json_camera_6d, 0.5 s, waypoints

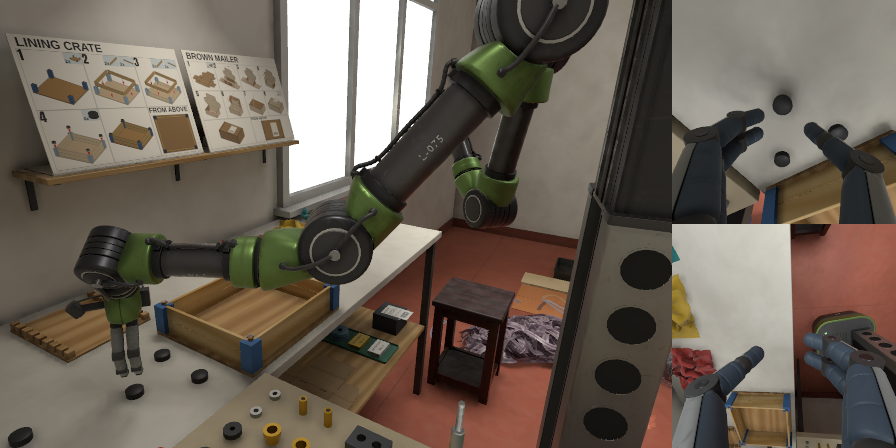R 233 -149 1337, -10 93 35, 87 25 -43, 44, tips 0 -31 146, 12 30 146, -12 30 146. L -368 241 774, -2 95 31, -33 -30 90, 44, tips 0 31 145, 12 -30 146, -12 -30 147. Base. Camera 553, 2 -95 -31
{"right": {"position": [0.233, -0.149, 1.337], "rotation": [0.490, -0.258, 0.833, 0.867, 0.249, -0.432], "gripper": 0.044, "thumb": [0.000, -0.031, 0.146], "index": [0.012, 0.030, 0.146], "middle": [-0.012, 0.030, 0.146]}, "left": {"position": [-0.368, 0.241, 0.774], "rotation": [-0.944, 0.087, -0.319, -0.330, -0.298, 0.896], "gripper": 0.044, "thumb": [0.000, 0.031, 0.145], "index": [0.012, -0.030, 0.146], "middle": [-0.012, -0.030, 0.147]}, "base": [0.000, 0.000, 0.000]}

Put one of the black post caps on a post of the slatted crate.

{"right": {"position": [0.233, -0.149, 1.337], "rotation": [0.490, -0.258, 0.833, 0.867, 0.249, -0.432], "gripper": 0.044, "thumb": [0.000, -0.031, 0.146], "index": [0.012, 0.030, 0.147], "middle": [-0.012, 0.030, 0.147]}, "left": {"position": [-0.373, 0.301, 0.791], "rotation": [-0.937, 0.088, -0.337, -0.349, -0.235, 0.907], "gripper": 0.043, "thumb": [0.000, 0.031, 0.146], "index": [0.012, -0.030, 0.147], "middle": [-0.012, -0.030, 0.147]}, "base": [0.000, 0.000, 0.000]}
